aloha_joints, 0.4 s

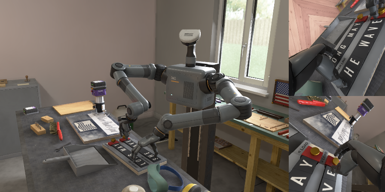R joints 88 50 -100 115 93 -100 -170, 460 -165 54, 0 0 -100, -33 -94 0, 34, tips 17 22 123, 26 72 125, 6 72 124, -13 40 66. L joints 57 63 -68 101 -114 42 -160, 543 80 44, 2 -1 -100, -80 61 -2, 96, tips 18 9 122, 29 -106 123, 6 -107 124, -18 -107 121. Torso joints 722. Base. Camera 1368 845 674, -70 -66 -27, -69 73 1
[0.999, 1.092, -1.191, 1.769, -1.994, 0.728, -2.800, 1.00, 0.018, 0.009, 0.122, 0.029, -0.106, 0.123, 0.006, -0.107, 0.124, -0.018, -0.107, 0.121, 1.534, 0.870, -1.749, 2.004, 1.623, -1.740, -2.961, 0.35, 0.017, 0.022, 0.123, 0.026, 0.072, 0.125, 0.006, 0.072, 0.124, -0.013, 0.040, 0.066, 0.722, 0.000, 0.000, 0.000]

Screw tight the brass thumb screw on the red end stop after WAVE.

[1.000, 1.079, -1.200, 1.748, -1.982, 0.737, -2.814, 1.00, 0.018, 0.009, 0.122, 0.029, -0.106, 0.123, 0.006, -0.106, 0.126, -0.018, -0.107, 0.121, 1.533, 0.867, -1.749, 1.996, 1.623, -1.740, -2.967, 0.22, 0.017, 0.027, 0.123, 0.025, 0.066, 0.125, 0.006, 0.066, 0.124, -0.013, 0.040, 0.066, 0.722, 0.000, 0.000, 0.000]
